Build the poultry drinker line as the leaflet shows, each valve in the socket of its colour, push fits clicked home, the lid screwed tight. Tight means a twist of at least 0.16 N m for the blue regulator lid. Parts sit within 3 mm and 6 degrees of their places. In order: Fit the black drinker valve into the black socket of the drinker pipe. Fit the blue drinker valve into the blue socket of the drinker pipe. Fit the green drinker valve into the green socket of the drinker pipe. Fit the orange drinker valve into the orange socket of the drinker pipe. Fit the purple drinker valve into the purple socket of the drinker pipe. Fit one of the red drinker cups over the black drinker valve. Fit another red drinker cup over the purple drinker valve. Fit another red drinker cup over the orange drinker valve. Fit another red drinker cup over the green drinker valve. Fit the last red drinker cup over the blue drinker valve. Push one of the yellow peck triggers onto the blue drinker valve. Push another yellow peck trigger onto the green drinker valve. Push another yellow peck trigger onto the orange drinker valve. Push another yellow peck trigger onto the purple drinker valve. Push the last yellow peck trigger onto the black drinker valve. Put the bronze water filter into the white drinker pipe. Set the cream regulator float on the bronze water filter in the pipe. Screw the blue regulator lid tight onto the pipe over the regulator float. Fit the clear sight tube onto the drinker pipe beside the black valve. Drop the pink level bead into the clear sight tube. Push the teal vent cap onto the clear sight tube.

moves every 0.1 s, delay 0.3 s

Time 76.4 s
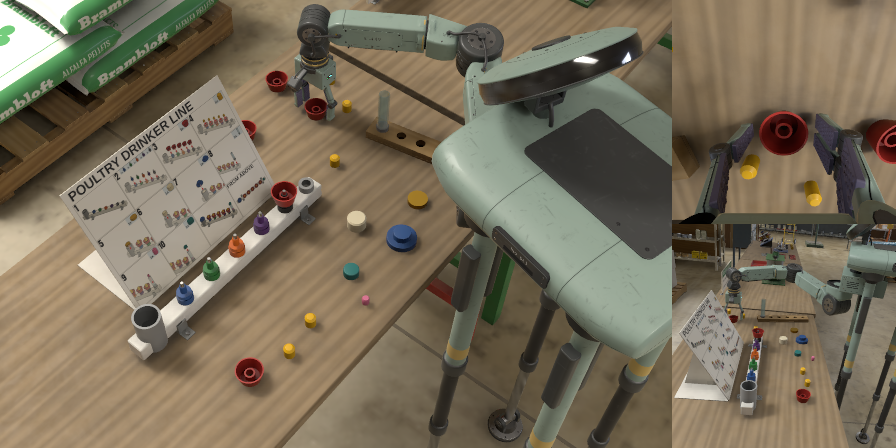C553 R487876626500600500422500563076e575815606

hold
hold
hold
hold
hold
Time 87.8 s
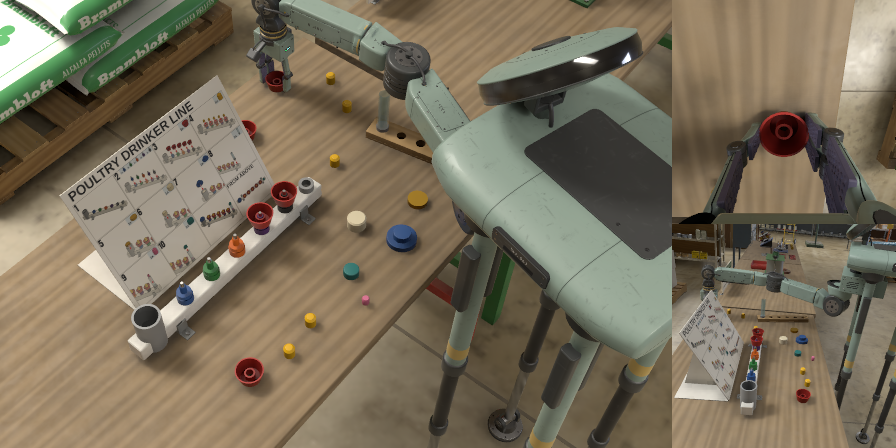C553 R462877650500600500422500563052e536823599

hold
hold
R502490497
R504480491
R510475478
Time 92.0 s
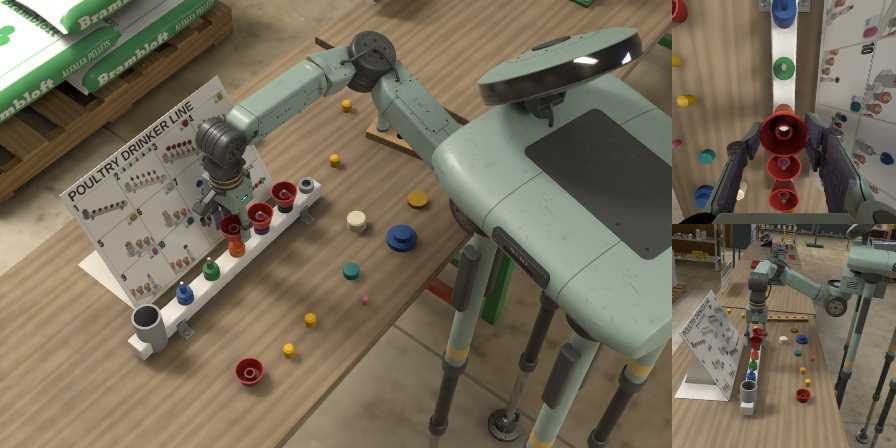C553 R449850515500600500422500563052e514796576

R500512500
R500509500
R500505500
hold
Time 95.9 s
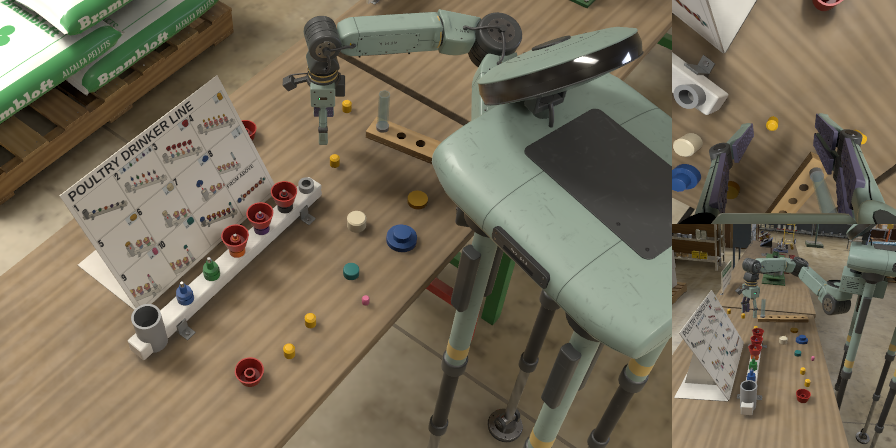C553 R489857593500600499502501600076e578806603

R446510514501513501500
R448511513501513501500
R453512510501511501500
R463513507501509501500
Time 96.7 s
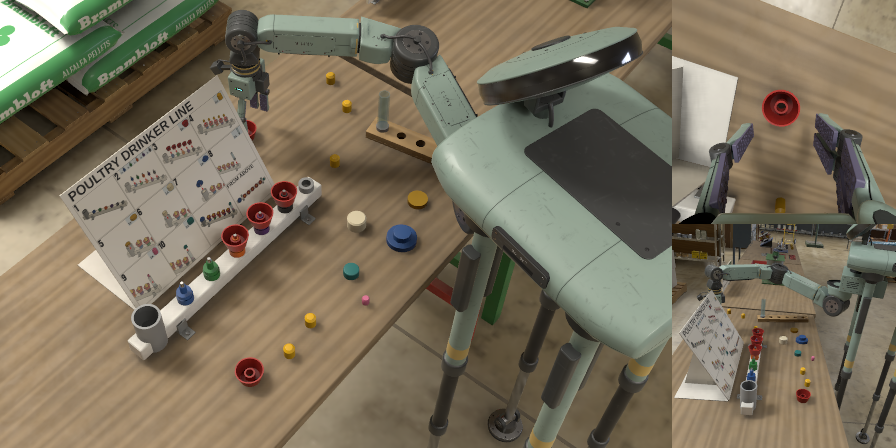C553 R448866607500600499537501593076e538811598

hold
hold
hold
hold
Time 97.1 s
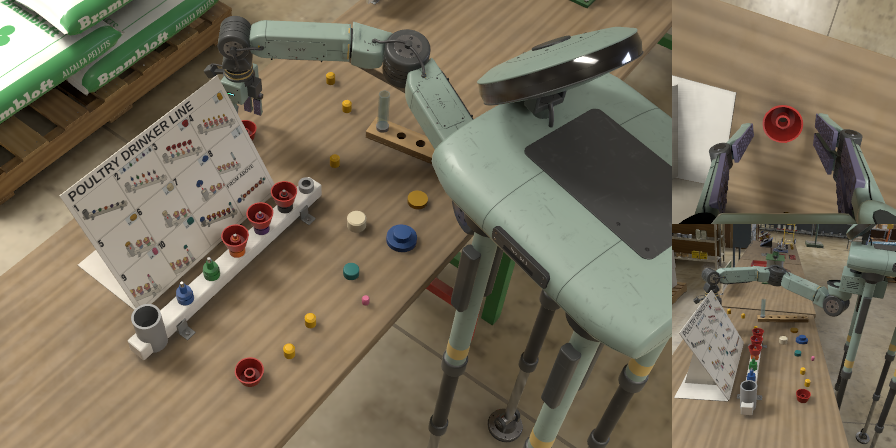C553 R445869607500600500540500592076e535813597

R500509500
R499517500
R499519500
R500514500
R500507500
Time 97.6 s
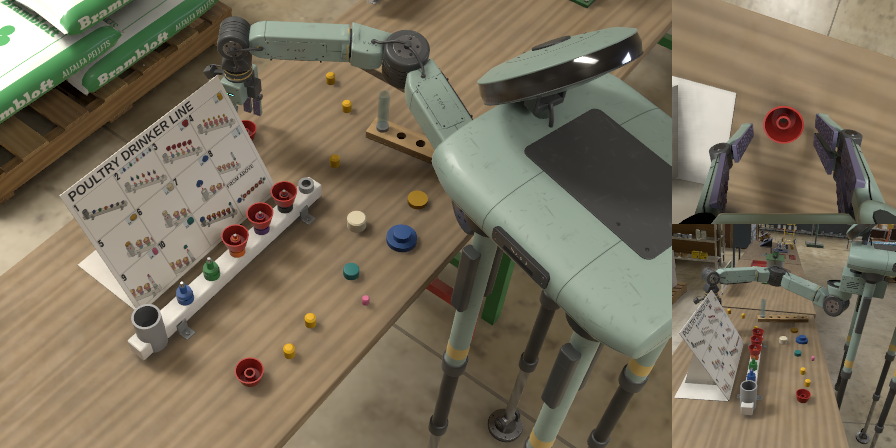C553 R445870607500600500540500592076e535813597

R500502500
hold
R500500500500500500469
hold
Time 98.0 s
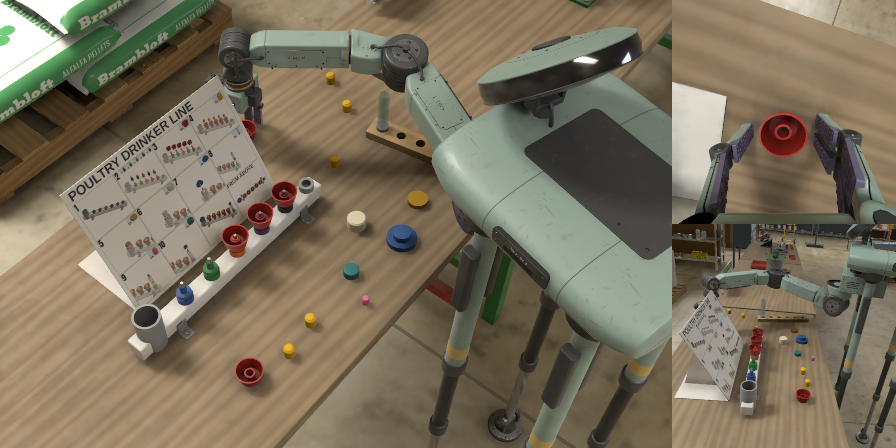C553 R445876607500600500540500592076e535816597

hold
hold
hold
hold
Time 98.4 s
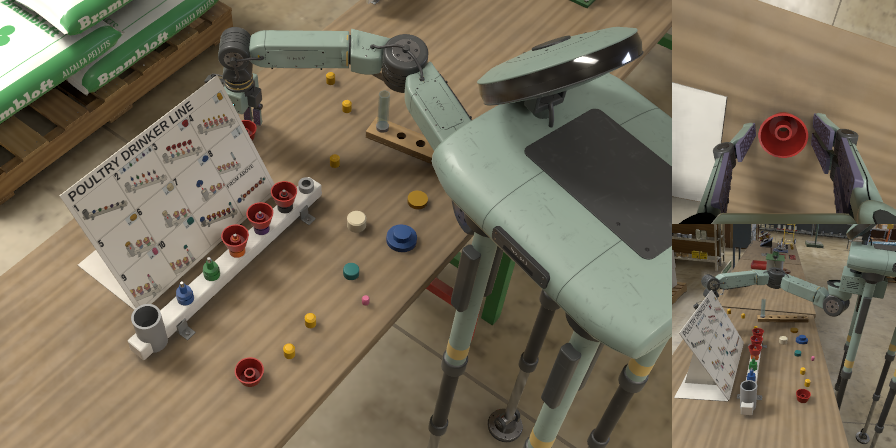C553 R445877607500600500540500592068e535816597

hold
hold
hold
R500500500500500500490
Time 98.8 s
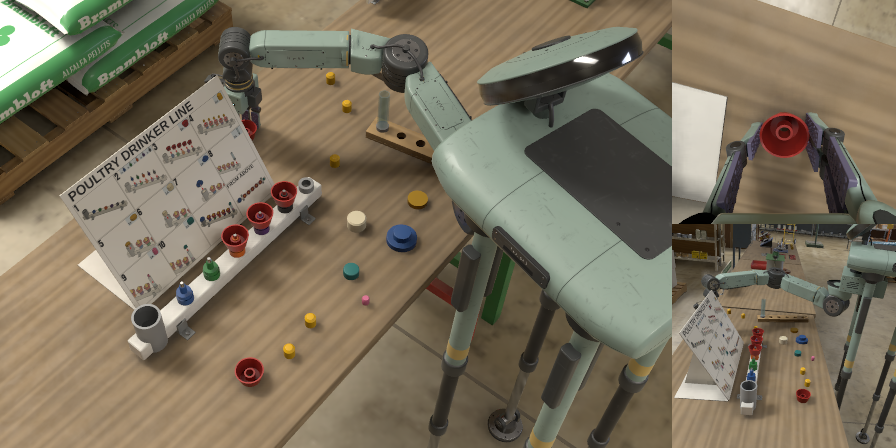C553 R445877607500600500540500592053e535816597

hold
hold
hold
hold
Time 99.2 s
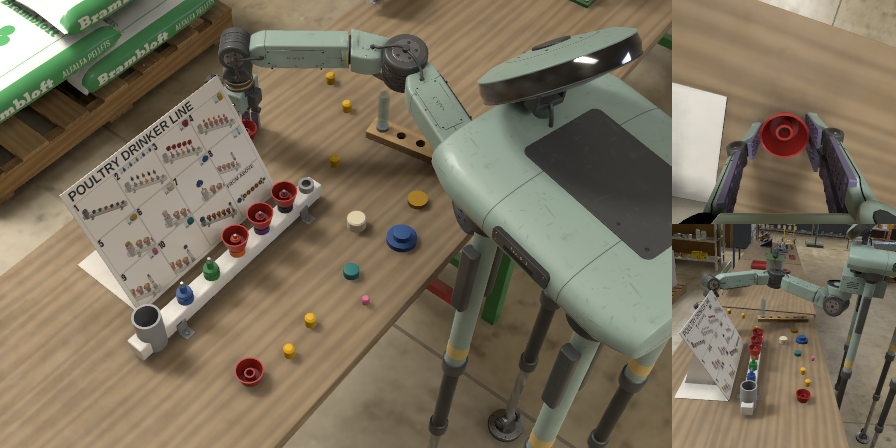C553 R445877607500600500540500592052e535816597

R500489500
R500475500
R500460500
R500450499
R501446499500498500500
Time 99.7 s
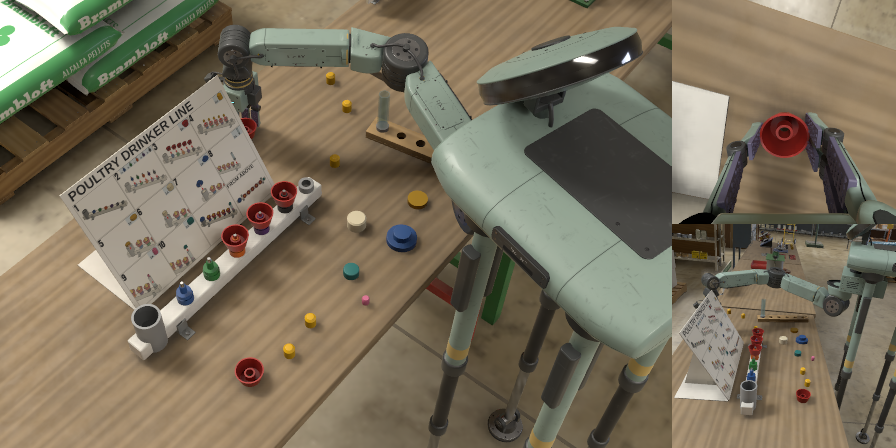C553 R445873607500600500540500592052e535815597

R504445498500495500500
R512449493500492500500
R521453487500489500500
R529461481500487500500
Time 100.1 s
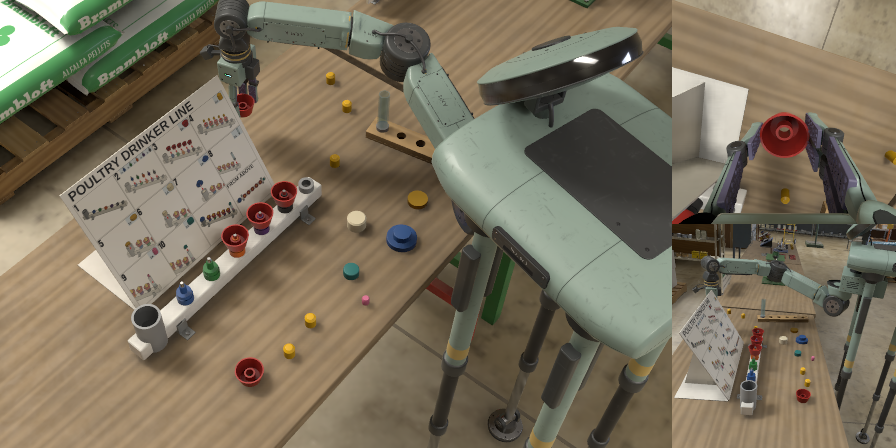C553 R445852607500600500538500593052e534806595

R535465476500487499500
R538470472499487499500e533487505
R538474468499487499500
R536479464499487499500
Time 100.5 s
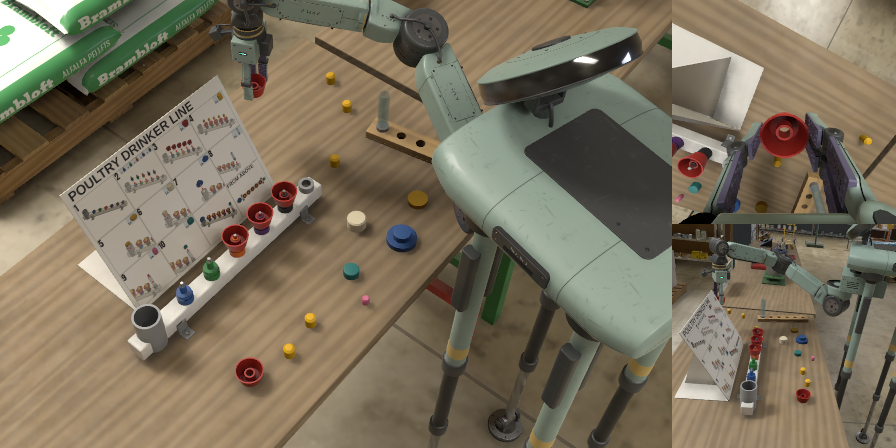C553 R455833600499600501522499598052e541796594

R533481459499486499500
R526484454499486499500
R519487450499487499500
R507491446499487499500
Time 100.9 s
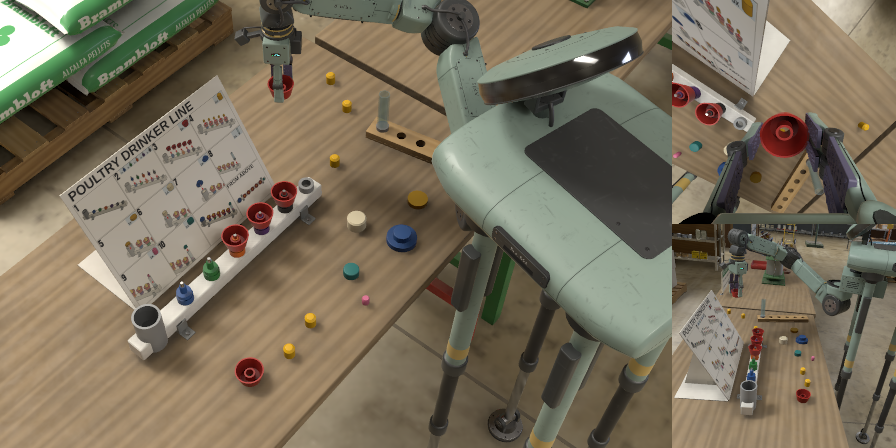C553 R471822586499600501502499600052e556790595

R496495446499487499500
R485499446499486500500
R477502449499487500500
R471505453499487500500
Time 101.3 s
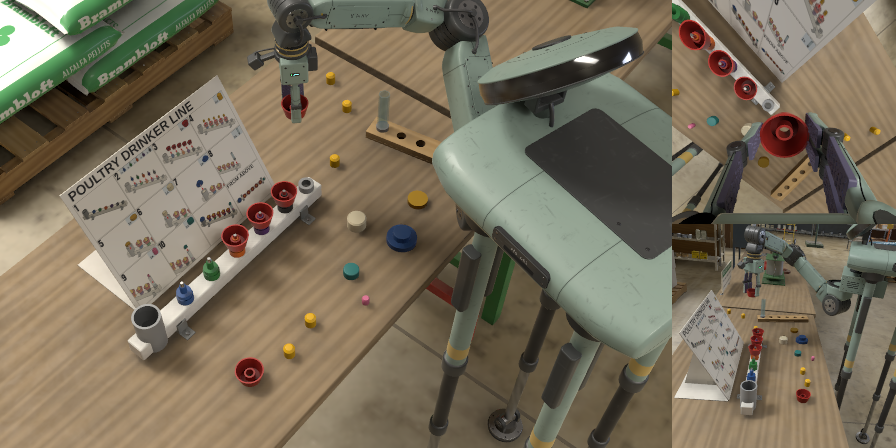C553 R478817565500600501483499598052e559786594

R468507455500487500500
R466509457500487501500
R465511458500487501500
R464514459499487501500
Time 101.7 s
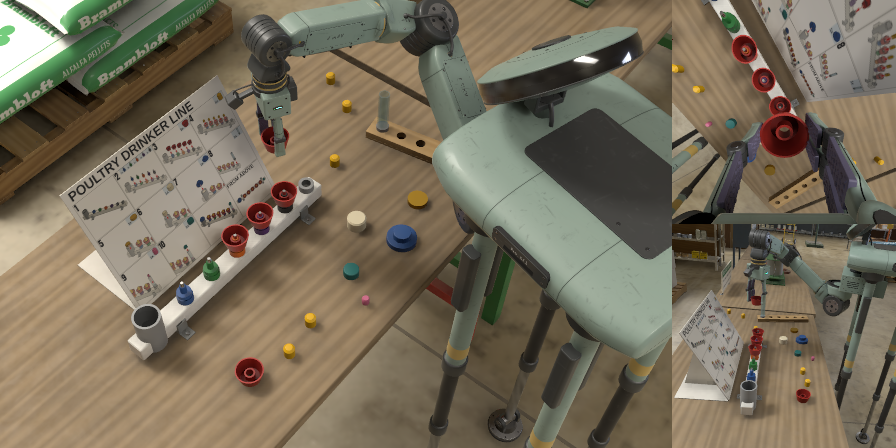C553 R467818543501600500463500593052e544784588

R464516459499487501500
R466519460500487501500
R469522460500487501500
R472527460500487501500
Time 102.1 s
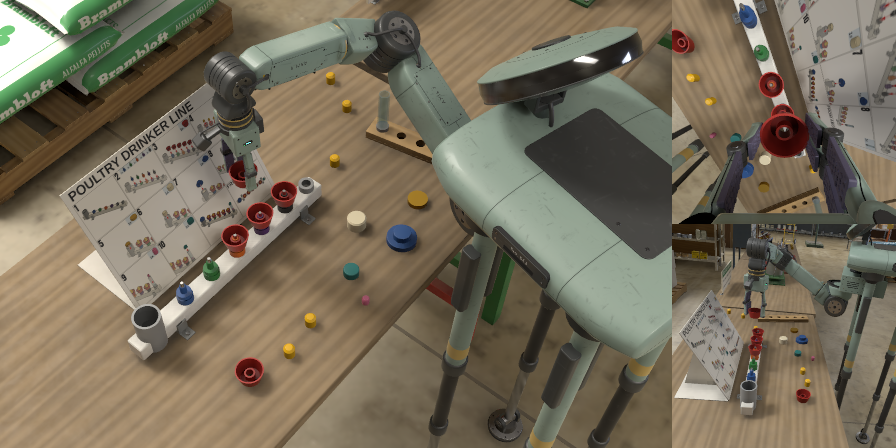C553 R453823524501600500446500584052e525785578

R477532463500488501500
R484534472500489501500
R491533482499491501500
R496526492499494501500
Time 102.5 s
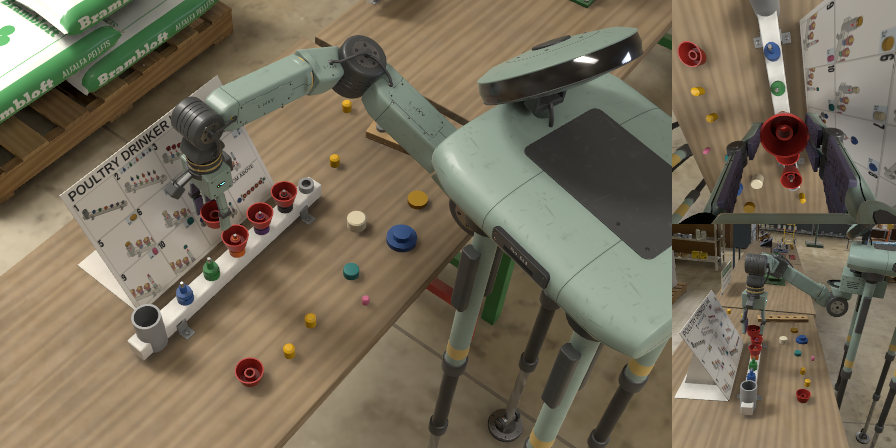C553 R440833507501600500430500572052e508790566

R498518497499497500500
R500509500500499500500
hold
hold
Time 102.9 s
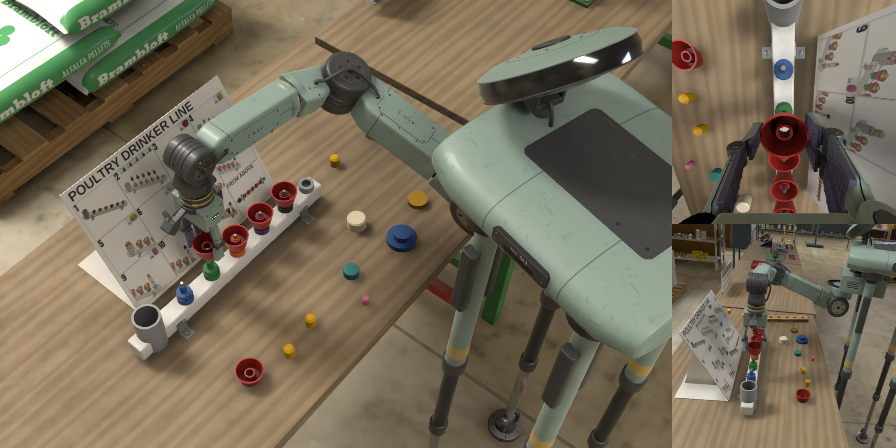C553 R437845500500600500422500563052e502796561

hold
R500506500
R499511499
R499514499
R500514500
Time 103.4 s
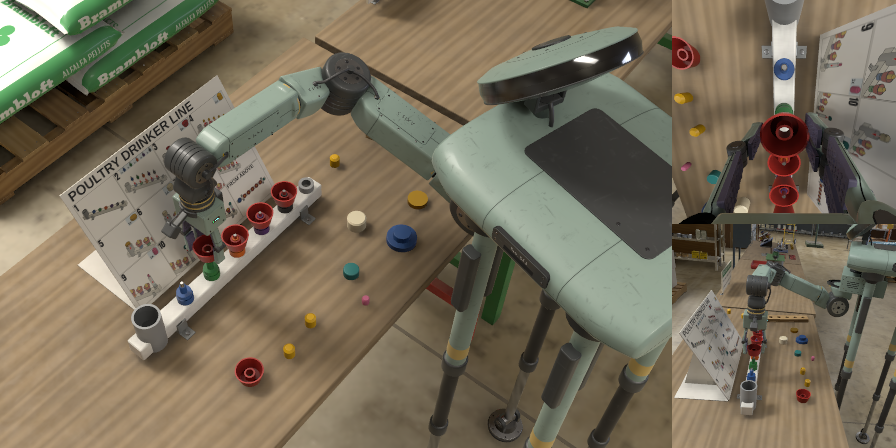C553 R437847500500600500422500563052e502798562

R501514500
R500514500
R500512500
R500509500
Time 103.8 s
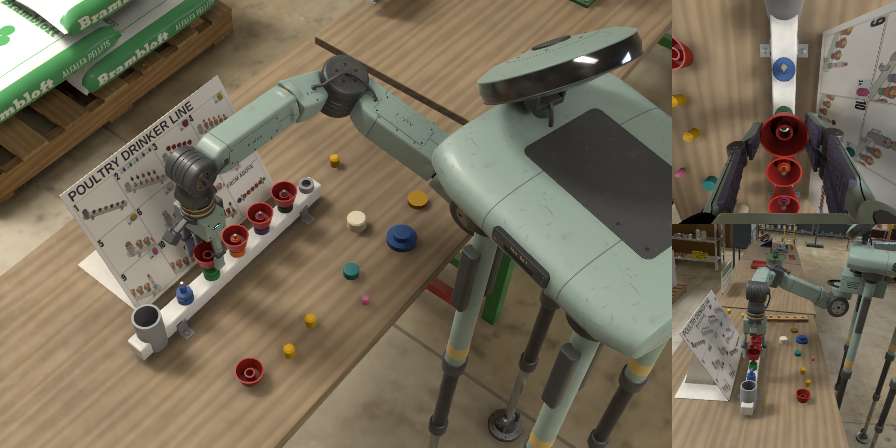C553 R437852500500600500422500563052e501800562

R500505500
hold
hold
R500501500500500500515
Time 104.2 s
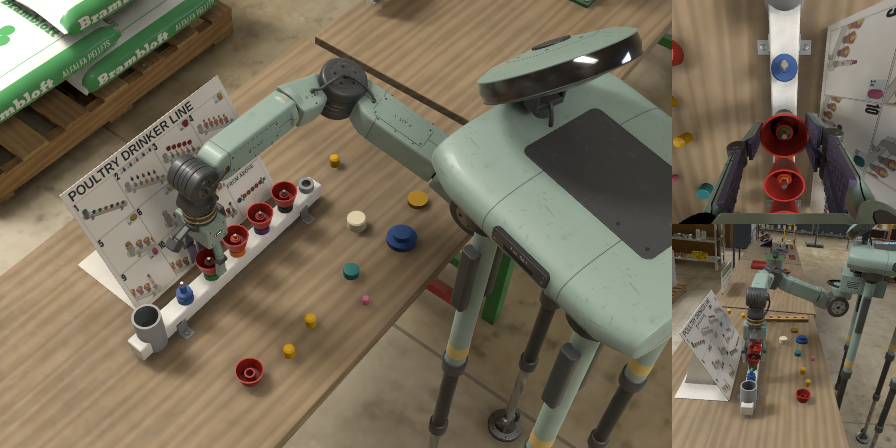C553 R437857500500600500422500563052e501802563

hold
hold
hold
hold
hold
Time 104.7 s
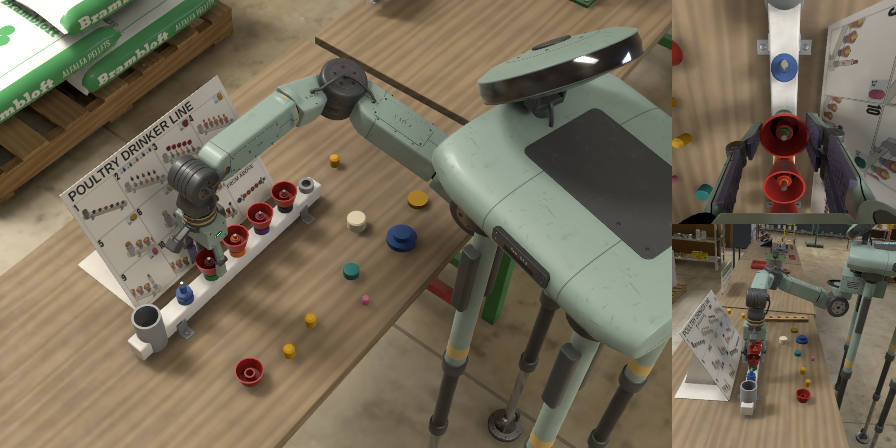C553 R437858499500600500422500563056e501802563

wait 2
R500490500
R500479499500500500509
R502470495
R505467488
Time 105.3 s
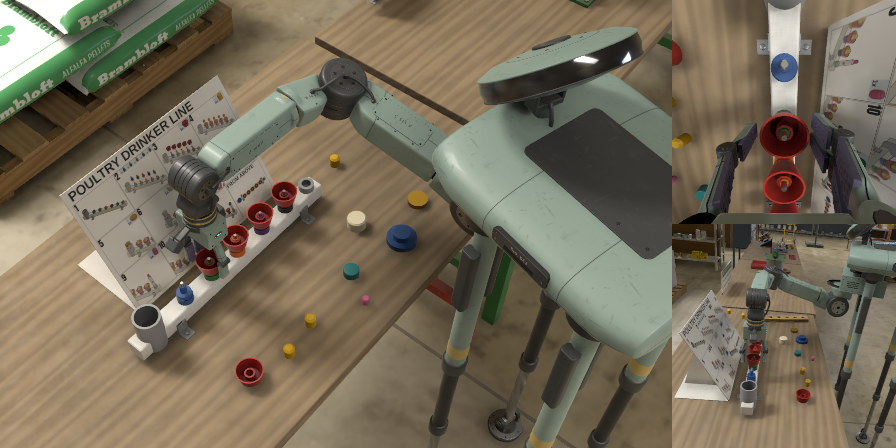C553 R437858500500600500422500563067e501802563

R511475474
R516486462
R518499456
R519507454
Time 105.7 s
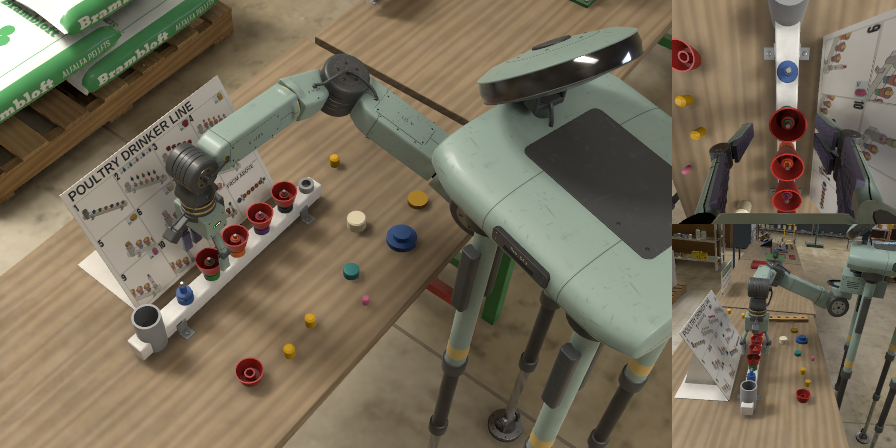C553 R438846497500600500422500563076e501797561

R519513455
R519517456
R518521457
R517524458
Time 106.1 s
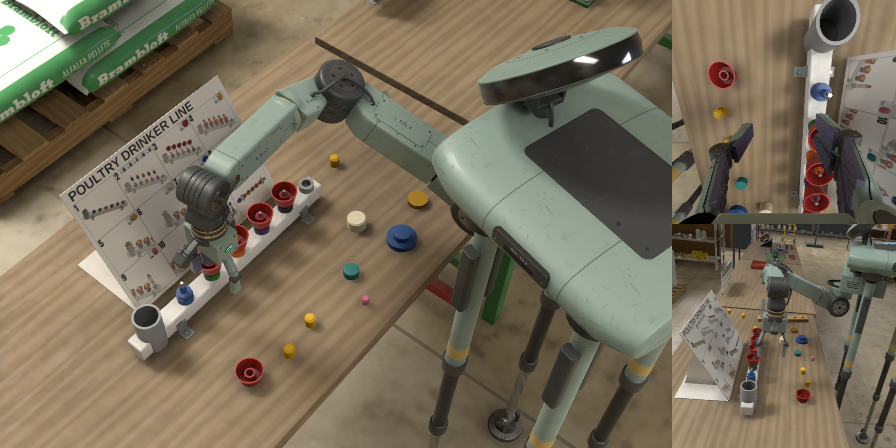C553 R445844479499600500422499563076e498794552

R516527462
R514528467
R511529474
R507527483
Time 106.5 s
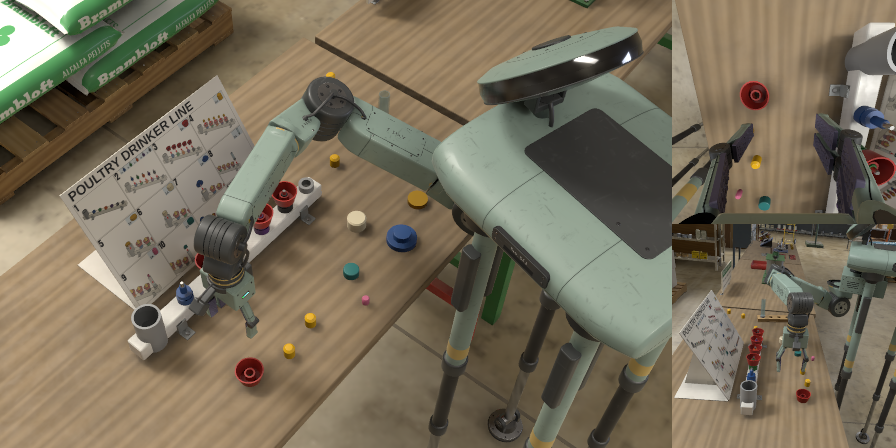C553 R454853460500600500422500563076e493796542

R504520492
R501514497
R500507500
hold
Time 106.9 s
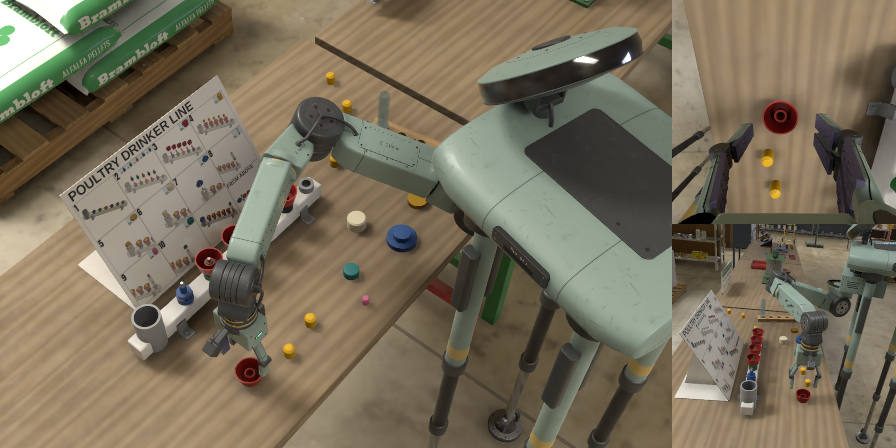C553 R459865449500600501422500563076e489801534

hold
hold
R500509500
R500518500
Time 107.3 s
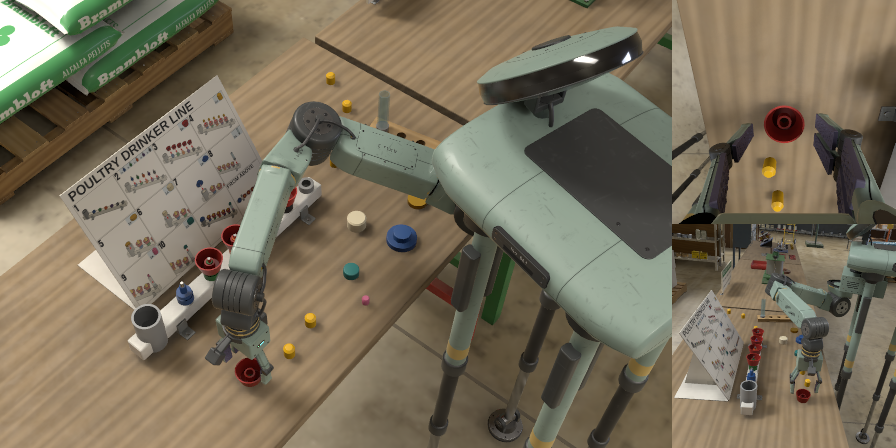C553 R459869448500600500422500563076e488803534

R500518500
R500514500
R500507500
hold
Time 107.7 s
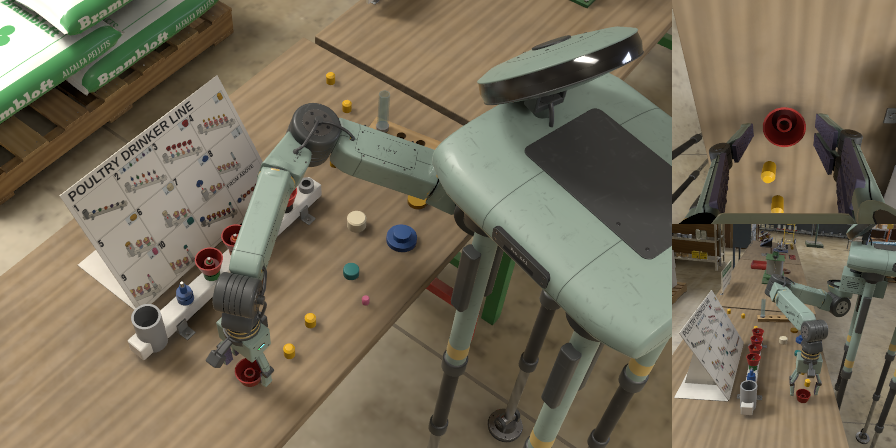C553 R459873448500600500422500563076e488804534

hold
R500500500500500500469
hold
hold
hold
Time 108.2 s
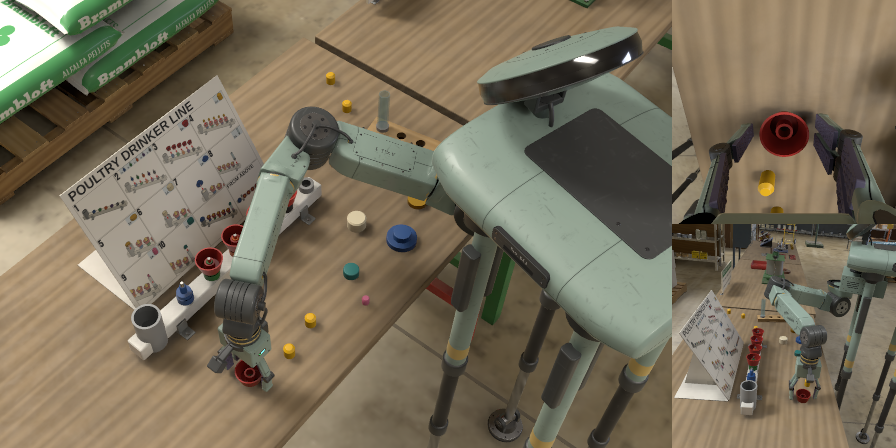C553 R459876448500600500422500563076e487806534

hold
hold
hold
hold
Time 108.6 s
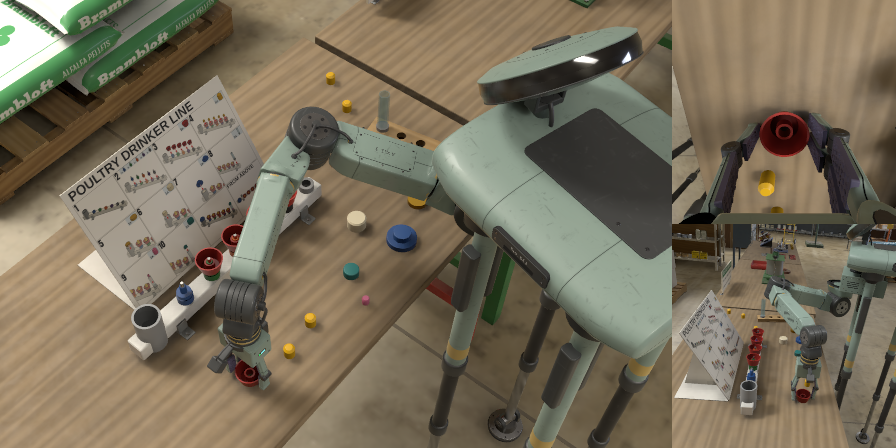C553 R459877448500600500422500563056e487806534

hold
R500500500500500500490
hold
hold
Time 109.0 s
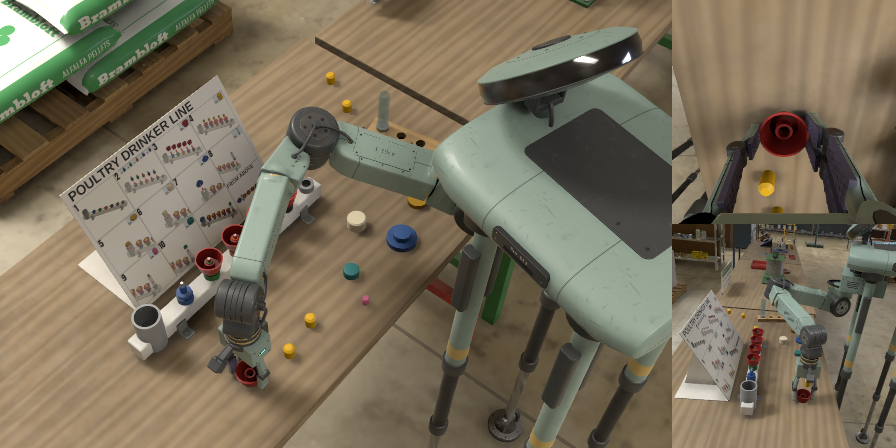C553 R459876448500600500422500563053e487806534

hold
hold
R498491502
R496481504
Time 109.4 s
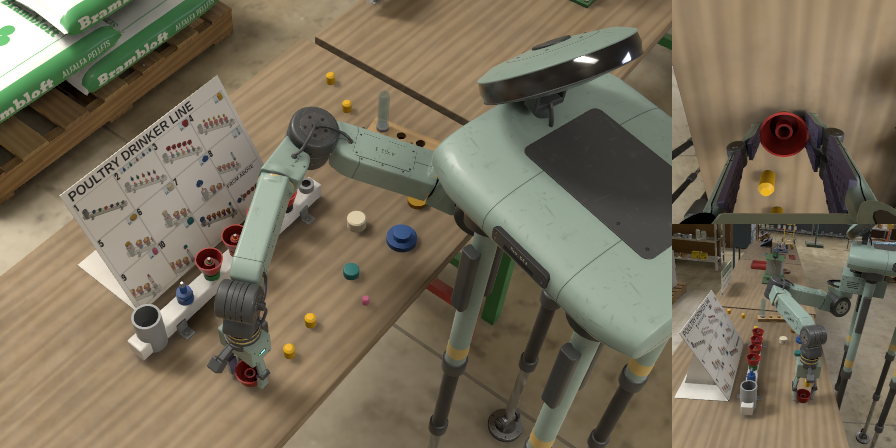C553 R459876448500600500422500563052e487806534

R490473511
R482468519
R477468526
R474469529
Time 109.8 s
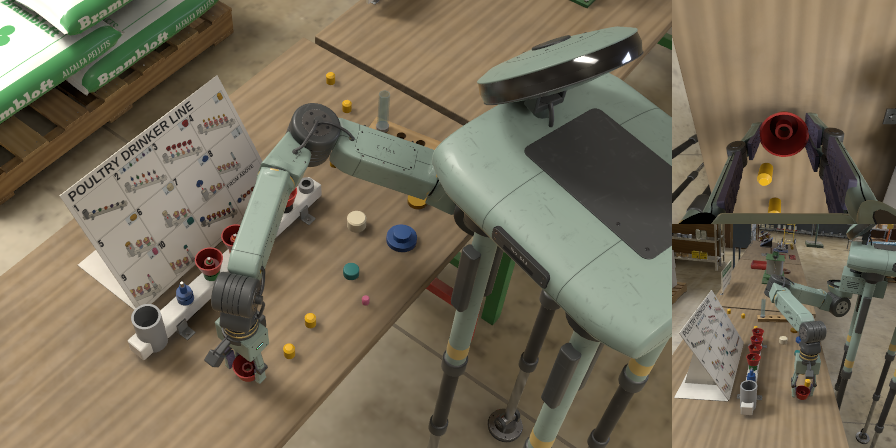C553 R458871450500600500422500563052e488804535

R473471530
R473474530
R472476531
R471477532
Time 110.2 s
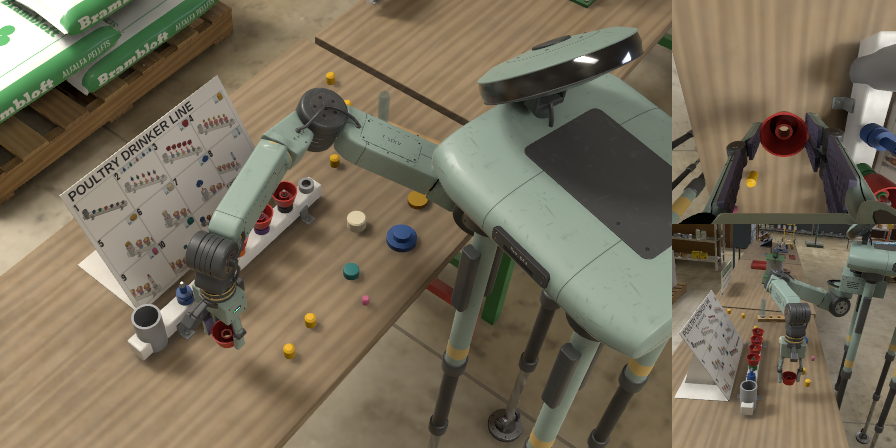C553 R447857461500600499422500563052e491800540

R471480532
R473485530
R476492527
R482500520
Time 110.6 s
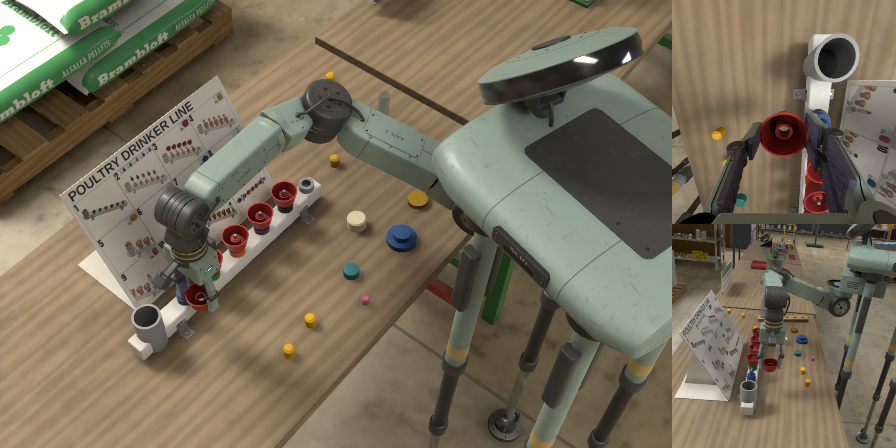C553 R435847474500600499422500563052e493797543

R490507511
R496510504
R499507501
hold
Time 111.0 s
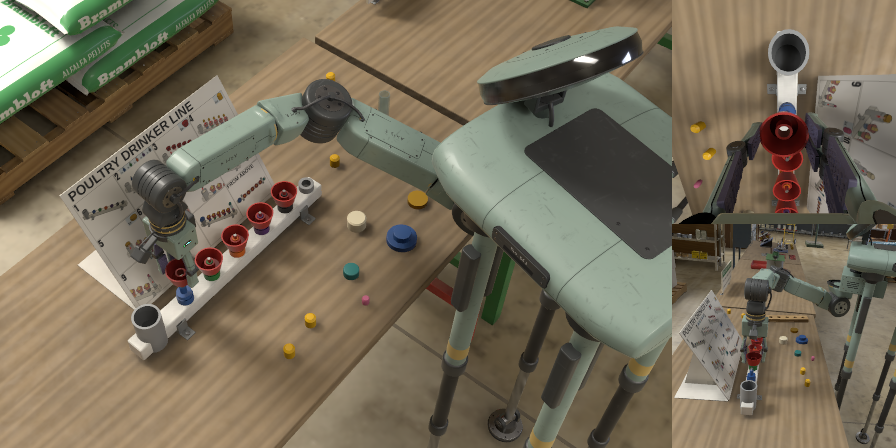C553 R425844485500600500422500563052e493798543

hold
R501506500
R500512500
R500514500
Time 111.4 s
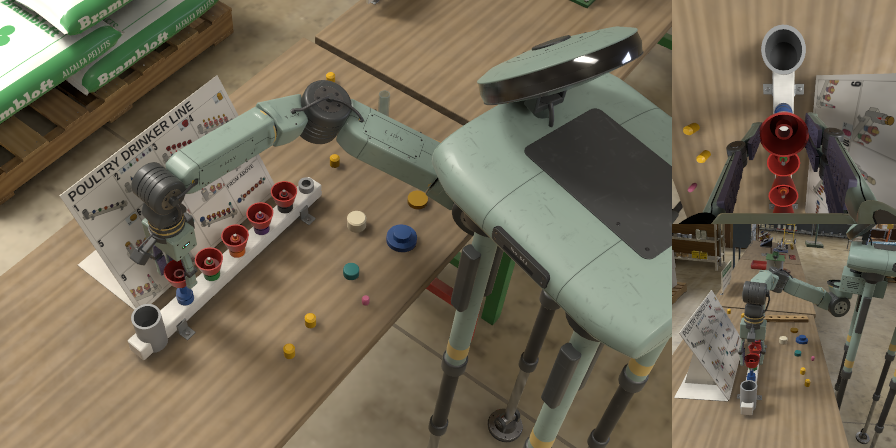C553 R425847485500600500422500563052e492799544

R500514500
R500514500
R500514500
R500512500
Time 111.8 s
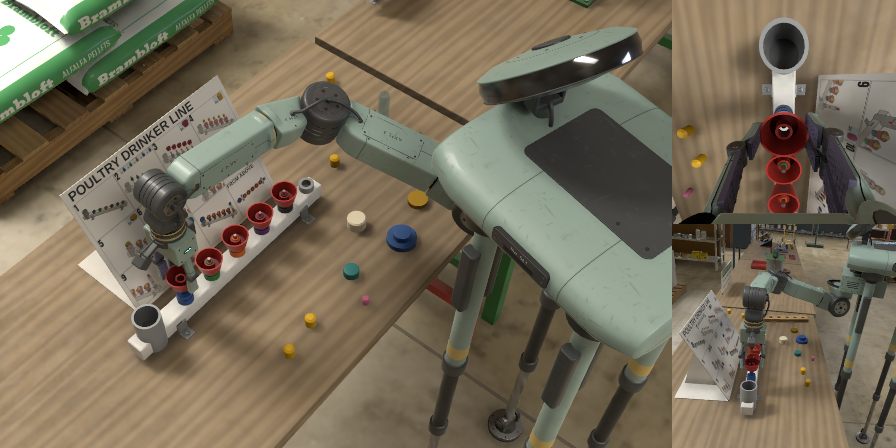C553 R425851485500600500422500563052e492801545

R500509500
R500505500
hold
hold
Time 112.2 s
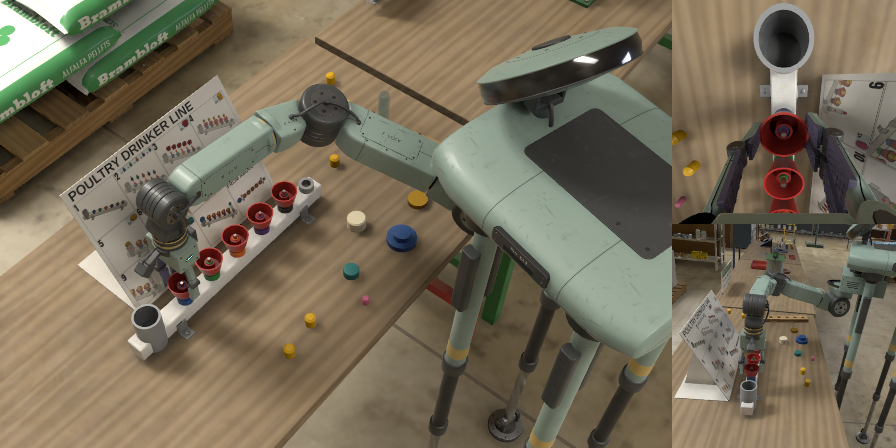C553 R425857485500600500422500563052e492803546

R500502500500500500515
hold
hold
hold
hold
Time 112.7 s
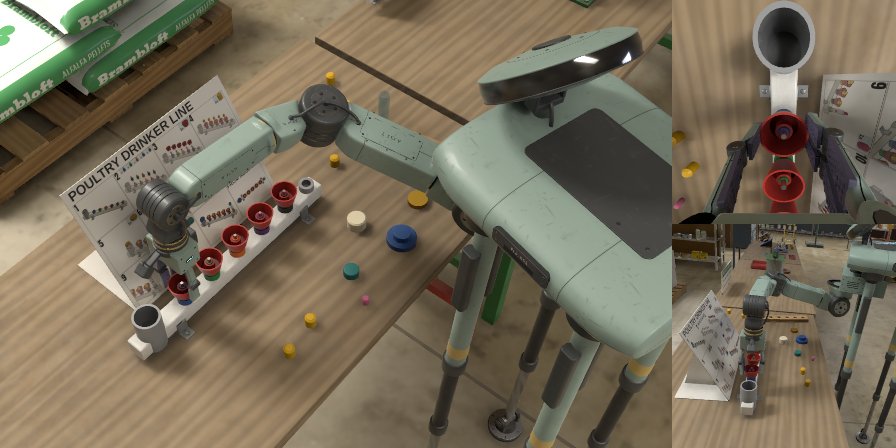C553 R425857485500600500422500563053e491804546

hold
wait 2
R500489500
R501478500500500500476
R507468497
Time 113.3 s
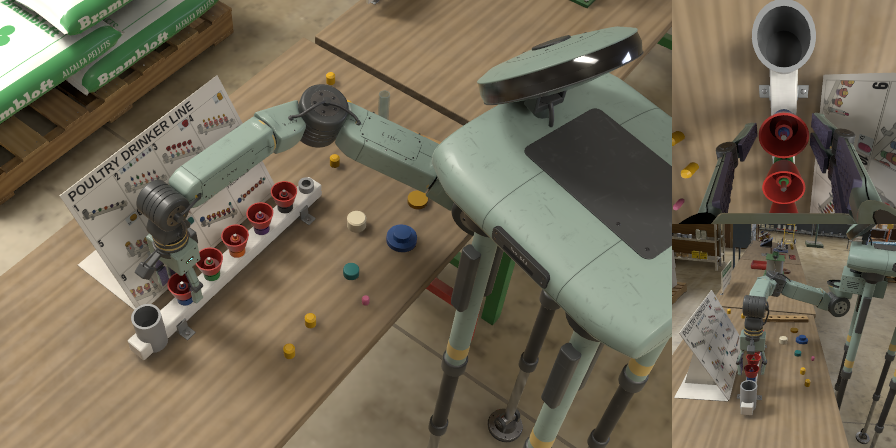C553 R425858485500600500422500563067e491804546

R514465493
R528471487
R540483481
R546495479
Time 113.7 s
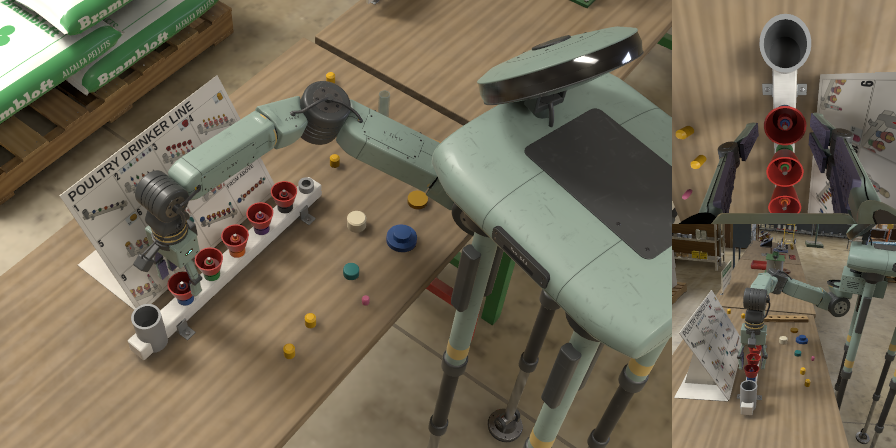C553 R426850485500600500422500563062e493800546

R548504477e503503510
R547511478e498513509
R545515479
R544520479
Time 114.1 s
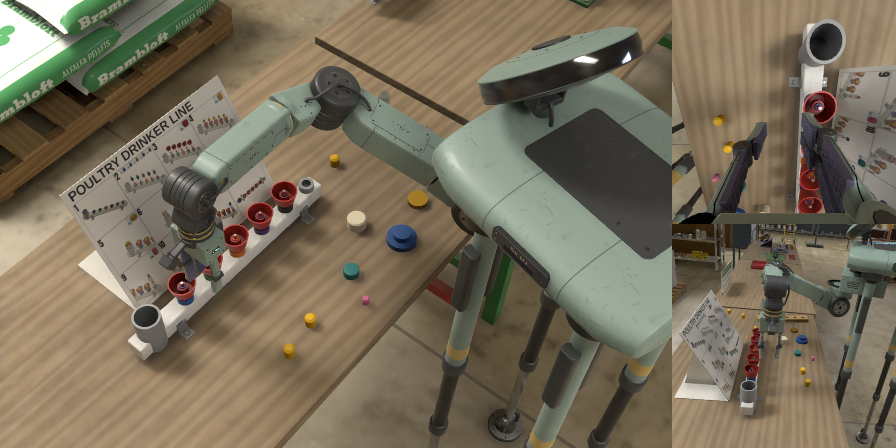C553 R442841478499600500422499563044e497793549

R543524479
R538529482
R534534484
R524533489
